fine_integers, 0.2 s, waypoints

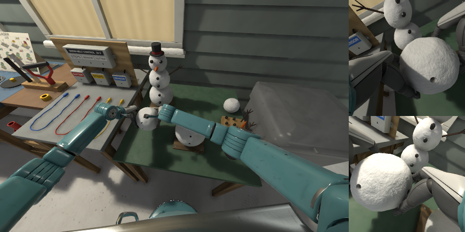R 584 44 111, 5 31 -95, 98 -18 0, 87, tips 12 -3 125, 19 96 127, 4 101 125. L 600 158 109, -5 -30 -95, -99 16 1, 88, tips 13 3 125, 19 -100 125, 4 -102 125. Base. Head -6 50. Camera 147 -7 656, 64 -6 -76, -10 -100 0
58443,4380,11057,-22365,-18728,-3563,8682,1225,-334,12523,1878,9616,12687,412,10080,12521,60004,15825,10879,18735,-21949,2872,8848,1258,277,12482,1915,-9993,12518,414,-10150,12544,0,0,0,-973,8665

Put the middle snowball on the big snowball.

57850,2756,15226,-21953,-19146,-3488,7200,1495,-3,12614,2054,9757,12638,407,10046,12526,59104,13425,15114,18976,-21781,2907,7355,1640,-175,12582,2089,-9649,12631,411,-10114,12547,-18,2,0,-973,8664
